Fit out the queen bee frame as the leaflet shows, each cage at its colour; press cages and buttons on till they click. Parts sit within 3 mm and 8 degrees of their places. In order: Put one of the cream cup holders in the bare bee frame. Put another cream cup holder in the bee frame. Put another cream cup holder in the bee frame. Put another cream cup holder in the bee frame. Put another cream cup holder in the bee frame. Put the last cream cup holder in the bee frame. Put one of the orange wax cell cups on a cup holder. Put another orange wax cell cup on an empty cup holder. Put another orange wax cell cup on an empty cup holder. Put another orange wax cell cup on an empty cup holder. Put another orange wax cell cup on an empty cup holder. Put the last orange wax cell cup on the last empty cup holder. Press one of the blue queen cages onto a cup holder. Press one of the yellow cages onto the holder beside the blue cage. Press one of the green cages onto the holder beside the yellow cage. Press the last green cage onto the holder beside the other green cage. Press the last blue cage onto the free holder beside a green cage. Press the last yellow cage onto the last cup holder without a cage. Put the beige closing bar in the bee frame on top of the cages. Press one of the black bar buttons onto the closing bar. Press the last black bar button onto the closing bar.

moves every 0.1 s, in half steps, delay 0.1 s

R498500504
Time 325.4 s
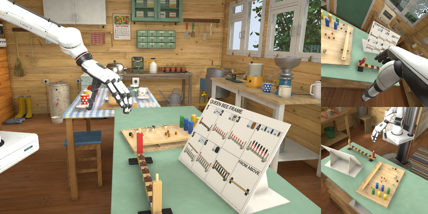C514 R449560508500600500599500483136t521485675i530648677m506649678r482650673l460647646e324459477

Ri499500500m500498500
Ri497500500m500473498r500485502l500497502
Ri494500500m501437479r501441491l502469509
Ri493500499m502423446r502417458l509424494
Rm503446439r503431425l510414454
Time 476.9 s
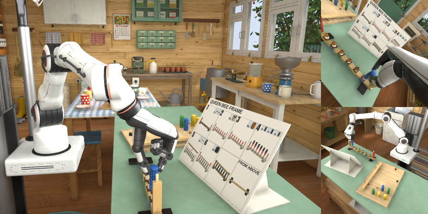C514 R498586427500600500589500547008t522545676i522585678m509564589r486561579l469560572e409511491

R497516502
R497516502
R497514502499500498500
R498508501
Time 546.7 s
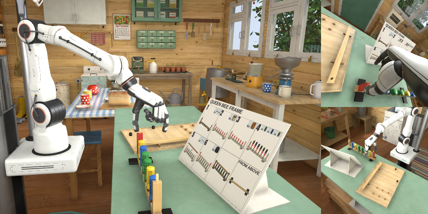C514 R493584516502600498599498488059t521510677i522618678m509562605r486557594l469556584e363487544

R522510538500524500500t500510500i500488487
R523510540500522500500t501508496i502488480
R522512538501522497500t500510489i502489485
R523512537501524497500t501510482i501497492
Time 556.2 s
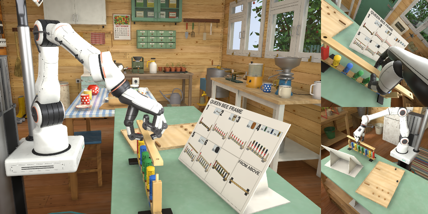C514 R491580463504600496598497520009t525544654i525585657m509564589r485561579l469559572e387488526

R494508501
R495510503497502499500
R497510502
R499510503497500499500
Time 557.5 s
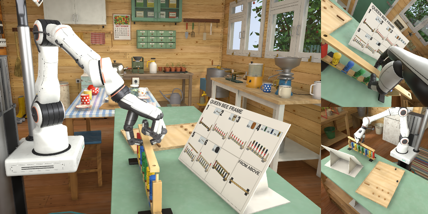C514 R491584463504600493598497518009t526544654i525585657m509564589r485561579l469559572e386488527

hold
R499498503498496501500
hold
hold
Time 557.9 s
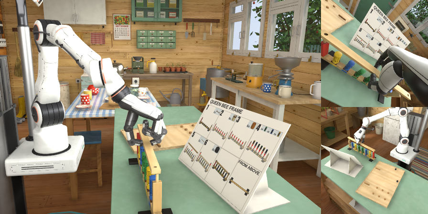C514 R491584463504600492598498521009t526544654i525585657m509564589r485561579l469559572e387488527

R497500502
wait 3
R498498504499498498500
R498500504497498499500
R497500502497498499500
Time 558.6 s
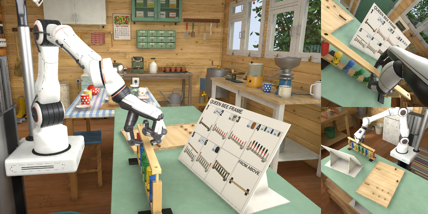C514 R491584463504600491598498521009t526544654i525585657m509564589r485561579l469559572e386488527

hold
R498498504
hold
hold
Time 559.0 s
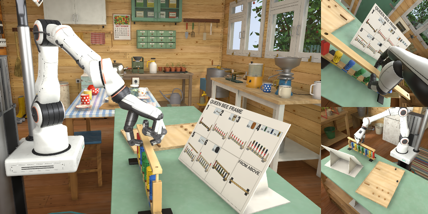C514 R491584463505599491597498522009t526544654i525585657m509564589r485561579l469559572e386488527

R496498500
R497498499
Rt499507498i501492496
hold
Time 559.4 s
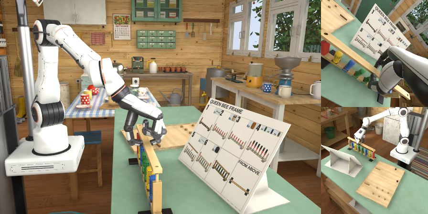C514 R491584463505599491597498522009t525544654i525585657m509564589r485561579l469559572e386488527

hold
hold
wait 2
R498504501
R498508501503500501500
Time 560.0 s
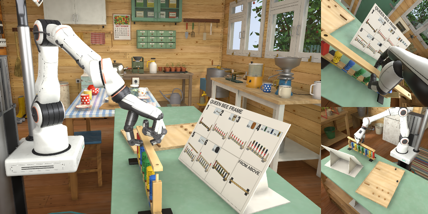C514 R491584463505599491598498522009t525544654i525585656m509564589r485561579l469559572e386488527

R498510501506500501500
R497510499
R497508499503500501500
R496508500504500500500
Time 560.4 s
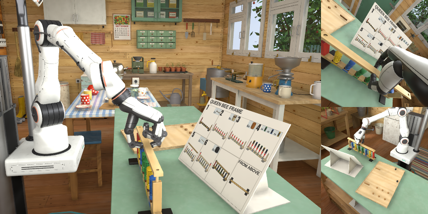C514 R491587463504600493598498522009t525544654i525585656m509564589r485561579l469559572e388489525

R498508501506500501500
R498508501506500501500
R498506501
hold
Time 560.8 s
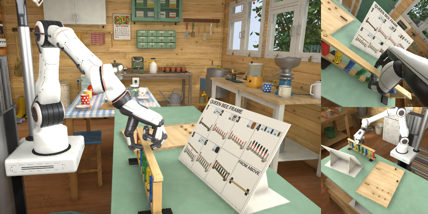C514 R491589463503600497598498522009t525544654i525585656m509564589r485561579l469559572e390489523

hold
hold
R497506502503498501500
R498510501506498501500
R498510501
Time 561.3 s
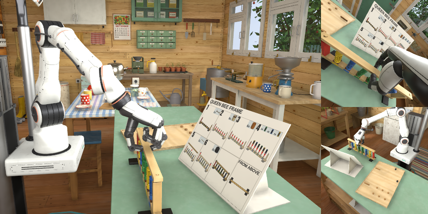C514 R491590463502600499597498522009t525544654i525585656m509564589r485561579l469559572e391490522

R498504501
hold
hold
Rt500503499i501496499
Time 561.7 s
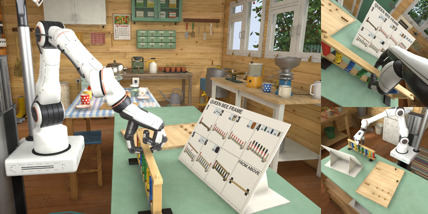C514 R491591463502600500597498522009t525544654i525585656m509564589r485561579l469559572e391490522

R498500501500502500500t499500500i500499500
Rt500499500i500501500
Rt500499500i500502500
Rt500498500i500502500
R498496501t500497500i500503500
R497484502t499491502i499509500m500498506r500498505l501498504
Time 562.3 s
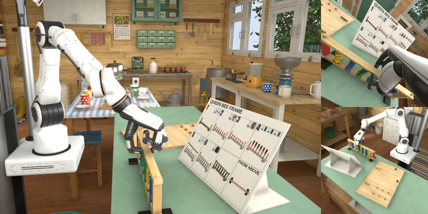C514 R491591463502600500598498521013t525541655i525587657m509564589r485561579l469559572e391490522

R497470502t499494500m500497510
R498454501t499498500m500498512r500497509l501498508
R498448501m499500509r500499506l501499506
R498458504m499501506r500500505l500500504
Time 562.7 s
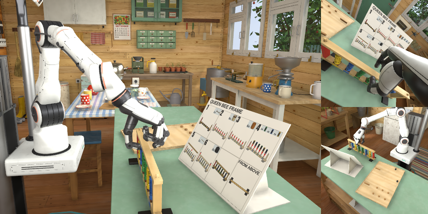C514 R491584463502600500598498521022t524535655i524596657m509561600r486558587l469556579e389489524

R499470503r500500503l500500502
R498484501m500500502r500500503l500500502
Rl501500502
R497500502r500499502l501500502
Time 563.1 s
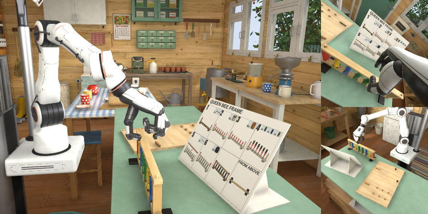C514 R491578463502600500598498521021t524536655i524596657m508562605r486558592l469556583e388489524

Rl501499501
Rr500499501l501499501
hold
Rt500500501i499502502
Rt500492511i497512513
Rt500475521i497532521
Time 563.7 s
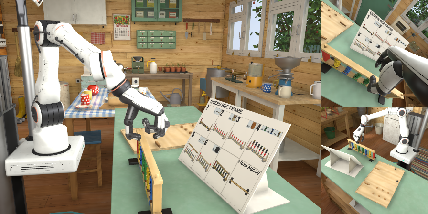C514 R491578463502600500598498521025t524534659i523601662m509562605r486557593l470555585e388489524

Rt499458519i498543516
Rt500460508i501534505
Rt498475499i501514499
Rt498489497i501506498
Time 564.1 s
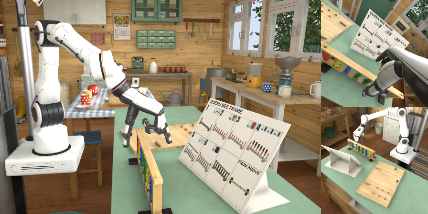C514 R491578463502600500598498521094t523488676i521645677m509562605r486557593l470555585e388489524

Rt498496499
Ri500503499
hold
hold
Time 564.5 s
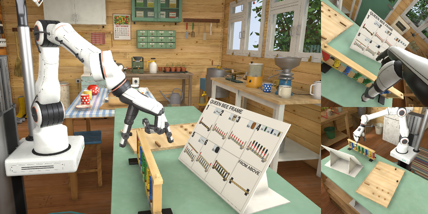C514 R491578463502600500598498521099t521484675i522648676m509562605r486557593l470555585e388489524

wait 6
R496500517497498499500i500495501
R495500534t500506501i500487502
R492502555t500511501i500483501
R490502570497502499500t500512501i500486501
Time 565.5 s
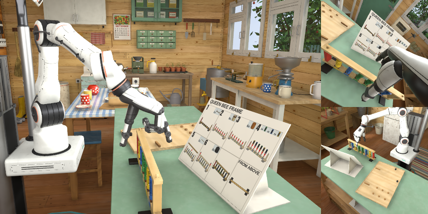C514 R490579468502600499597498522090t521488676i522638678m509562605r486557593l470555585e385488529

R490504586t500513500i500488500
R490504598497500499500t500512500i500487500
R490506601497498499500t500512500i500489500
R491504600t500512500i500488500
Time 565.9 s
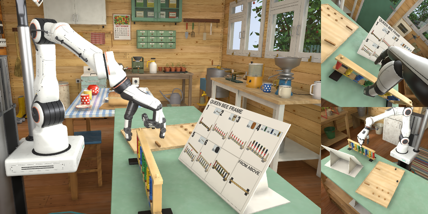C514 R489580487503600496598498521065t521505677i522620678m509562605r486557593l470555585e375486539

R491506600497500499500t500511500i500488500
R492508601t500511500i500488500
R494506600t500511500i500488500
R496506599499498498500t500510500i500488500
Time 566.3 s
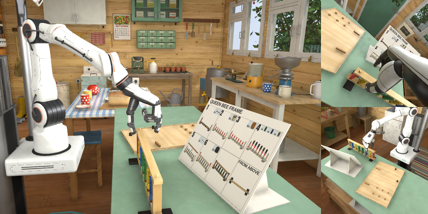C514 R487582508503600494598499521043t521519677i522606678m509562605r486557593l470555585e364487545

R496508599497498499500t500510500i499488500
R497510601t501511500i499494500
R498516603500500500500t504512500i500496500
R499510604499500498500t501503500i500494499
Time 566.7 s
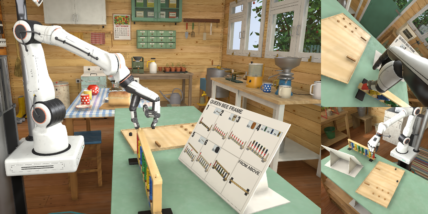C514 R487584529502600491598500522025t521531677i521594678m509562605r486557593l470555585e356488544

R498508603499500498500t501504499i501490498m500500497r500501497l500501497
R500510602499500498500t500503500i500499500m500500501r500500501l500501500
R500512602t500504500r500500501l500500501
R501514603499500498500t500503501i499505501
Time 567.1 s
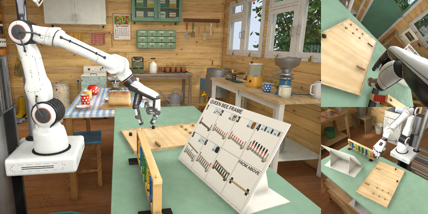C514 R487586551503599489598500521017t522537676i522589678m509561604r486557593l470556584e356488539

R502514602t500501500i499500500
R502514602t500503500i500501500
R501516603500500500500i500501500
R501518600
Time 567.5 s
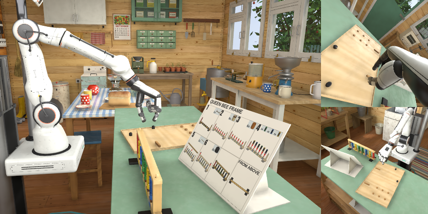C514 R488589572503599487598500521016t522539677i522591678m509562606r486557594l470556585e364486537

R504518601499500498500
R502520598
R502524598500498500500
R503526595500498500500
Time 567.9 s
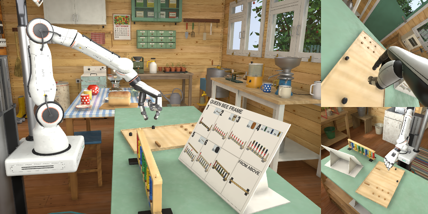C514 R489593594504599485598500521015t522541677i522592678m509562606r486557594l470556585e376486543

R503528595500500500500
R502532591499500498500
R502536574
R502536556500500500500
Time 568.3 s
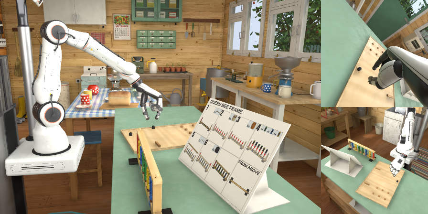C514 R490599613504598483598500521015t522541677i522592678m509562606r486557594l470556585e387488553

R501530532
R499524517
R497514507
hold
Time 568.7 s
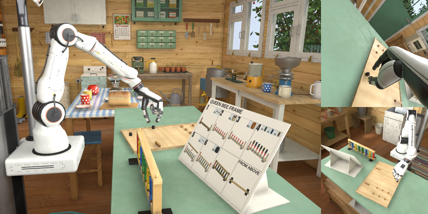C514 R490605620503598483598500521015t522541677i522592678m509562606r486557594l470556585e391489558

hold
hold
R500514500
R501528502
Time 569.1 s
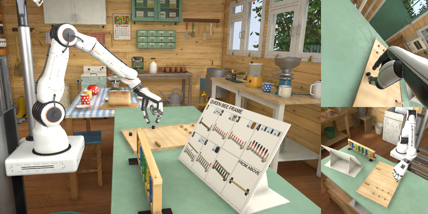C514 R490606620504599483598500521015t522541677i522592678m509562606r486557594l470556585e391489558

R499532503
R498526501
R498520501
R498514501
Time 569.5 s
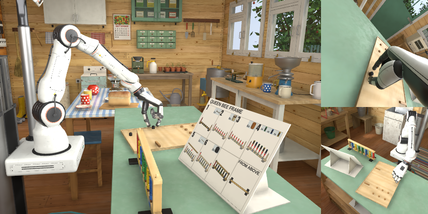C514 R490612620503598483598500521015t522541677i522592678m509562606r486557594l470556585e394491560

R497508502
hold
R496504500500498500500
hold
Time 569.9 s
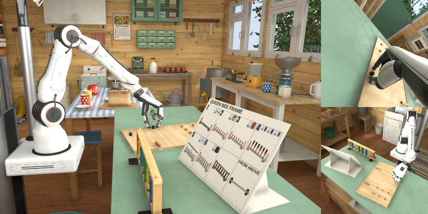C514 R491613620504599483598500521014t521541677i522592678m509562606r486557594l470556585e394491560

Ri499500500
Rt500502500i500497500
R498502501t500504500i500495500
R498500501t500505500i501494500
Rt500504500i501494500
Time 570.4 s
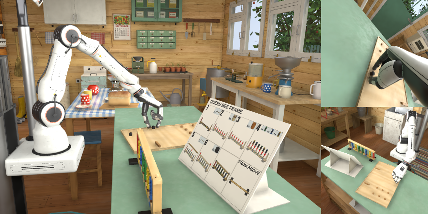C514 R491613620504599484598500522011t522544677i522590678m509562606r486557594l470556585e394491560

R496500500500502500500t500504500i501494500
Rt500504500i501494500
Rt499504500i500493500
Rt500501500i500497499
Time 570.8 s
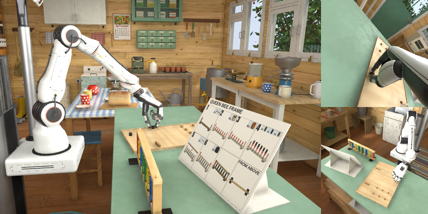C514 R490613620504599484598500521004t522548677i523584679m509562606r486557594l470556585e393490560

R498500501t500504498i500494497m500500498r500500498l501500498
R499488498t501507498i501494497m500499495r500500496l501501496
R499474494t501505499i501497499r500500496
R499464475t501504499m500500495r500500496l500500496
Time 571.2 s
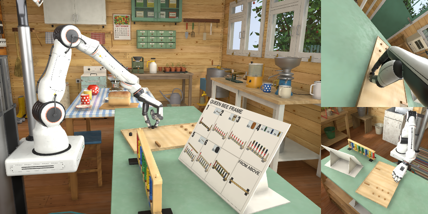C514 R490611619504599484598500521003t521548677i523582678m509561603r486557591l470556582e392490559

R500460451m500500496r500501496l500501497
R502456423i500497499m500501496
R503456406
R504460396
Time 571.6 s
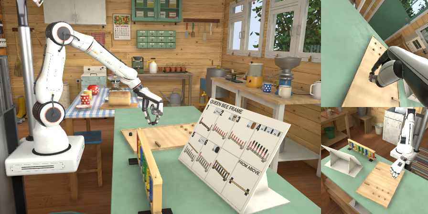C514 R491602606504599484598499521003t522548676i523583678m509562598r486558587l470557578e383487549

R504462389t500505499i500495499m500500498r500501498l500500499
R503466387t501506498m500500497r500501497l500500498
R504466385t501507498i501494498m500500496r500501497l500501497
R504470385i501493498m500500496r500501497l501501497
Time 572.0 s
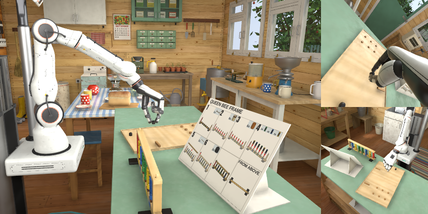C514 R492594582504599485598499522003t522548676i522582678m509563595r486559584l469558577e371486540

R504470385m500501496r500501497l501501497
R502474386m500501497r499501497
R504474385m500501498r499501497l500501498
R504474385
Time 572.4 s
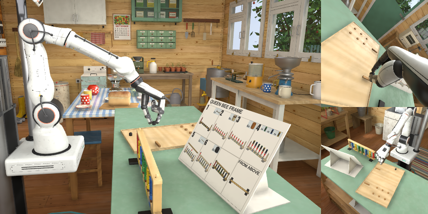C514 R494588556504599485598499521003t522548676i523582678m509564591r486560581l469559573e363486540

R504474382
R502476383496500500500
R501480381
R501480381
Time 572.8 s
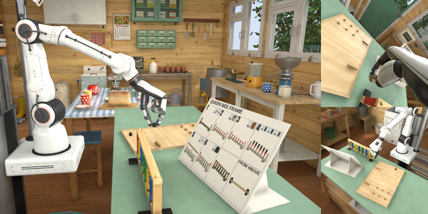C514 R495582531504599485598499522003t522548676i523582678m509564590r486560580l469560572e363486543

R501480384
R502480386
R502482383
R502484383
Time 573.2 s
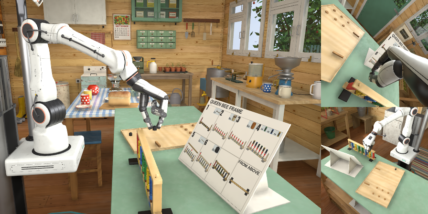C514 R496578505504599484598499522003t522548676i523582678m509564590r486560580l469560572e371486542

R501484381
R502486383
R502486383
R501486384
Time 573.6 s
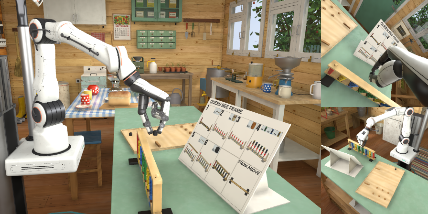C514 R498575478504599484598499522003t522548676i523582678m509564590r486560580l469560572e382487534

R501486384
R502490383
R502492383
R501494381
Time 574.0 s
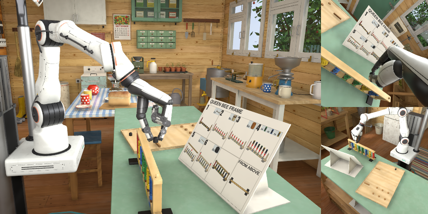C514 R499572452504599484598500522003t522548676i523582678m509564590r486560580l469560572e392491521

R502494383
R502498390
R501504400
R500510417
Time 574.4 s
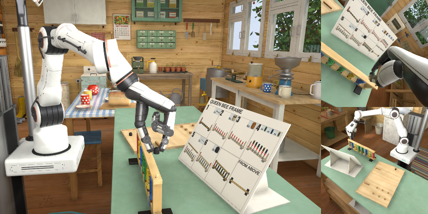C514 R500571427504599484598500522003t522548676i523582678m509564590r486560580l469560572e401499504

R500514436
R499514461
R499516479
R499510494t500506498i501495498m500500499r500501500
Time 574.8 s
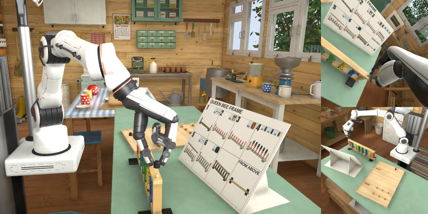C514 R500574414504599484598500522003t522548676i522582678m509564590r486560580l469560572e405505496

R498506501t500503499i501497499m500499501r500500501l501499501
Rm500499503r500500503l501498503
Ri500497499m500499505r500499504l501498504
Rm500499504r500499504
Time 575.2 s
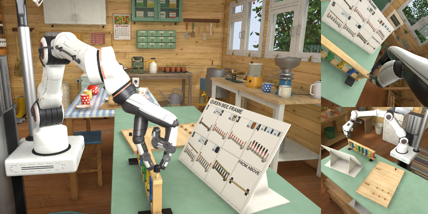C514 R500576414504599483598500522003t522548676i523582678m509563592r486560582l469558574e405505497

hold
R498500504
R498506504498500501500
R497514507m500500502r500500501l501500501
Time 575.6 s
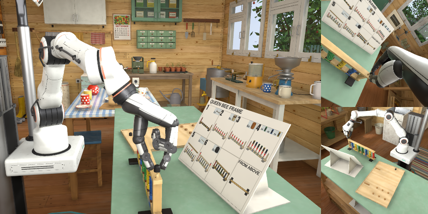C514 R500576414504598483598500522003t522548676i522583678m509562595r486559585l469557577e405504497

R497516507
R498512504
R498506501
hold
